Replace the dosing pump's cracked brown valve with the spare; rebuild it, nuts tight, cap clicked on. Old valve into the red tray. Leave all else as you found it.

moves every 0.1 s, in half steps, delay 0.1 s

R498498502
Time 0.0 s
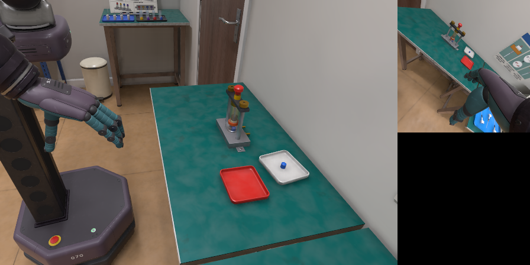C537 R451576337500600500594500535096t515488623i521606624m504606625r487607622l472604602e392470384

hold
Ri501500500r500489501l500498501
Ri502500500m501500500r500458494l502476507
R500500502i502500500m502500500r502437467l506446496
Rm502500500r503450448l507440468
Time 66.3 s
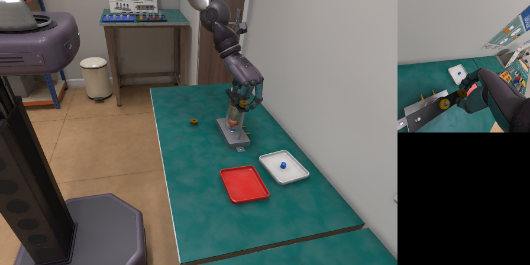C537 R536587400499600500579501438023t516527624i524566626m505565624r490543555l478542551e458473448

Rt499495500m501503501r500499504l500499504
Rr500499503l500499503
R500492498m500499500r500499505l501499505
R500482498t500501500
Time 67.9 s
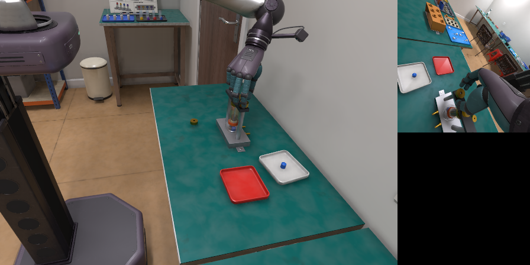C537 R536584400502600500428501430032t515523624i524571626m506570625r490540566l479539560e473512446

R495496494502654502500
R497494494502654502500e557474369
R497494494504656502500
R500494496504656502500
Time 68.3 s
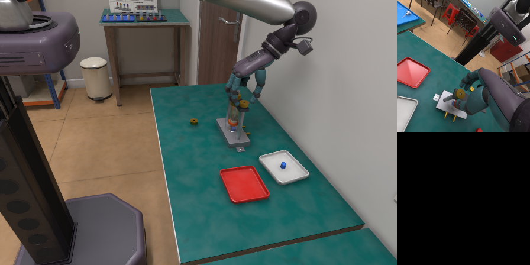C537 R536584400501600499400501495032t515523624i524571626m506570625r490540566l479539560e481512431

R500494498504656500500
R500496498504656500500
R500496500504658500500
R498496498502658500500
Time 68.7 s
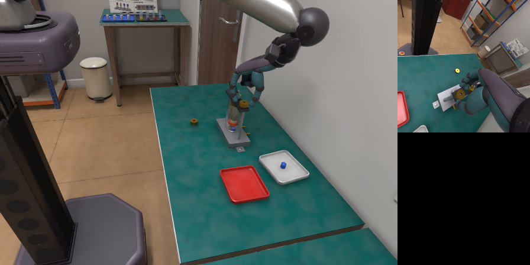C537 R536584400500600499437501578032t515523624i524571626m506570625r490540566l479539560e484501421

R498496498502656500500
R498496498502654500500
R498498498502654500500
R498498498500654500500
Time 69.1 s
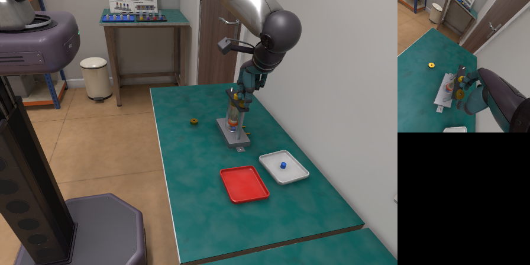C537 R536584400500600500506500600032t515523624i524571626m506570625r490540566l479539560e481492425

R496498498500654500500e438442583
R496498496500654498500
R496498496498654498500e422460597
R494498497498654500500
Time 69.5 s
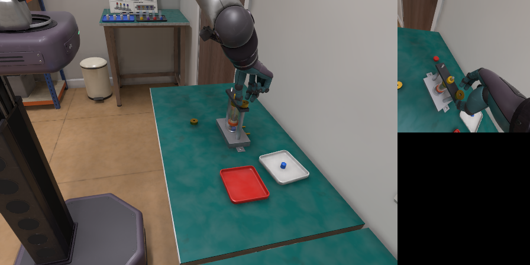C537 R536584400499600501584500554032t515523624i524571626m506570625r490540566l479539560e469481439

R494498497498646500500e423466574
R496496496498608498500
R498496498498564496500
hold
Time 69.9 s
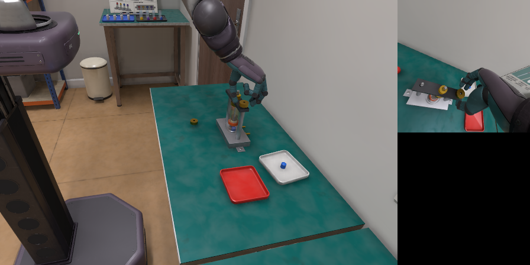C537 R535584400499600501599501485032t515523624i524571626m506570625r490540566l479539560e460476448

hold
hold
hold
R500508498t500505500i500493499m500495500
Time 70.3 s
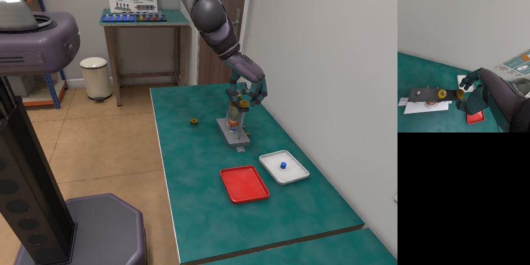C537 R536584400500600500598500478032t515523624i524571626m506570625r490540566l479539560e459476449

R500516498
R500516498500498500500t500505500i500494500m500495500
R498510498500496500500t500504500i500495500m500495500
R498504498500494500500t500499500i500501500m500495500
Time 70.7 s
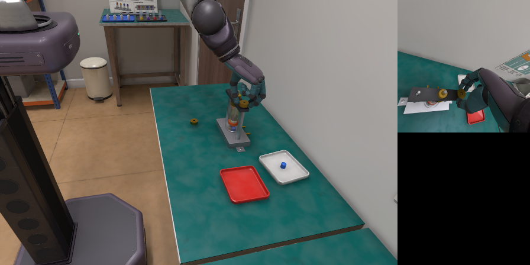C537 R536586400500600500598500479022t515527624i524564626m506565625r490540566l479539560e460478449

R498500498500494500500t500501500i500498500m500499500
R498500498500494500500t501508498i499495499m500497498r500500499l500500499
R498500498500486500500t501515496i499491498m500495497r500500497l501500497
R498500498500450500500t501513497i499493498
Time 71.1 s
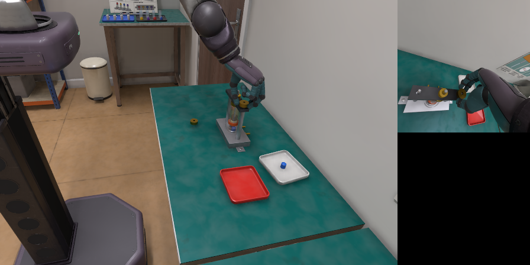C537 R536586400500600500598500481021t515528625i524564626m506564626r490540566l479539559e460478449

R500500498500406500500r500500497l501501497e547534467
R500500498500372500500r500500497l501501497
R500500498502356500500t501513496i498493497m500494498
R498500498502350500500t501515495i498492497r500500497l500500498e577546410
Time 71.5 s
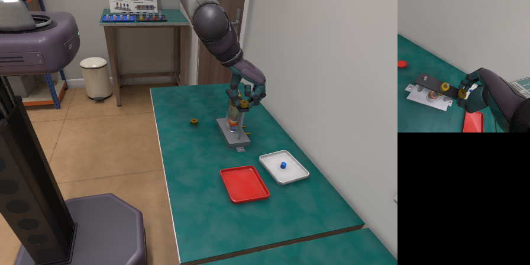C537 R536586400499600499596501529019t515528624i524563626m506563625r490540561l479540555e468483443

R498498498502346500500t502517495m500494498l500500498
R498498498502346500500t501518495r500501497l500500498
R498498496502346502500i499493498l500501498
R498498496502346502500e549574431
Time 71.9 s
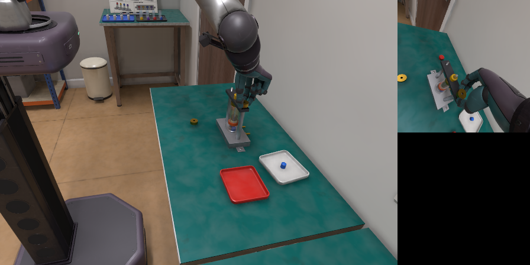C537 R536586400500600499553501585019t516528624i523562625m506562624r490540558l479540553e476489433

R496500496502346502500
R496500498502346502500i499492498r499501499l500501499
R496500498502346502500
R498500498500346502500e515556472
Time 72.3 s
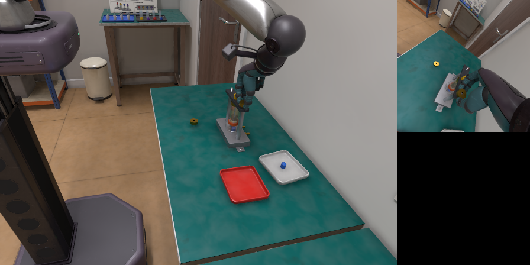C537 R536586400501600500473501596019t516529624i524563625m506563625r490541557l478541551e483499423

R498500498500346502500r500502499
R498500498500346500500
R498500498498346500500
R498500500498346500500
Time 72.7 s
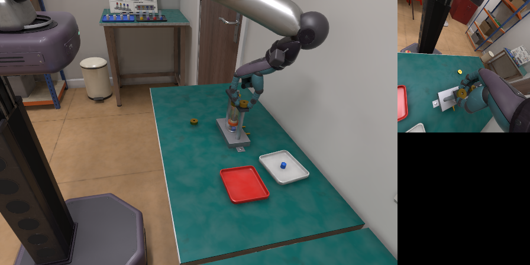C537 R536586400501600501407500536019t515529624i524563625m506563625r490543556l478542551e484509424

R498500500498346500500
R498500500498346502500
R500500500498346500500
R500500500496344500500
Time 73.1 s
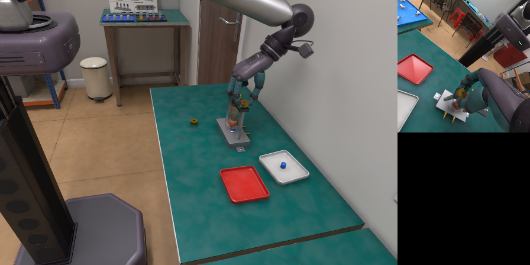C537 R536586400501600501406501466019t515529624i524562625m506563625r490543556l478542551e479510436

R500500500496344500500
R500498500496344498500e392470620
R500500500496344498500
R498498500496344498500
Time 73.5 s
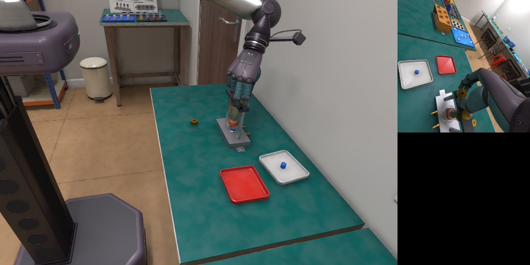C537 R536586400500600502461502408019t515529624i524563625m506563625r490543556l478542551e465507455

R498500500496346498500
R498500498498350498500
R496502496498356498500t501514496i499493498m499495498
R498498498498390496500t501506498i499497499m500498499
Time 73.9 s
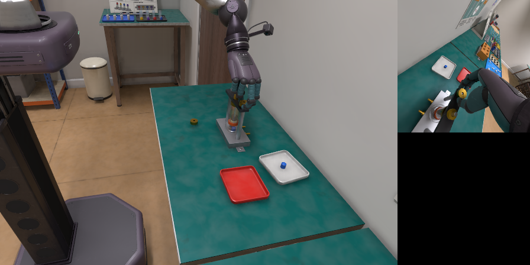C537 R536586400499600502541502409019t515529624i524562625m506563625r490543556l478542551e455493462

Rt500499500i500501500m500501500
Rt499498500i500503500m501504501
R498498502500488496500t498496500i500505500m500506501
Rt499495500i500507500m500507501r500498504l500499503
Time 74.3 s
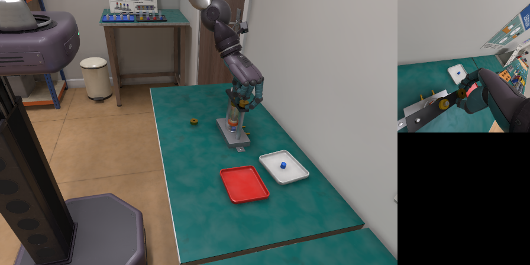C537 R536586400499600500578501437023t516526624i524564626m506564625r490543556l478542551e458473448

Rt500497500i500505500m500504500r500499503
Rt500499500r500498507l501498506
Rr500500504
R498490498r500500504l500500503
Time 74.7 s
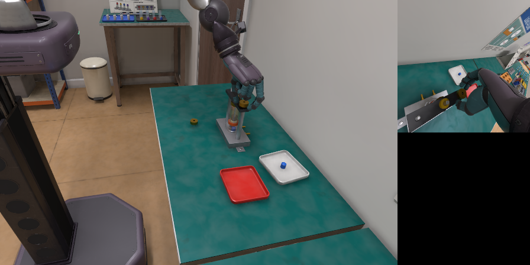C537 R536586400500600500579500439033t515523624i524571625m507570625r490542560l478540554e459472446

R498480498500504500500r500500502l500500502
R498480496500534500500r500500502l500500502e474548563
R500486498500572500500e463616610
R500494500500608500500r500499501e468668620
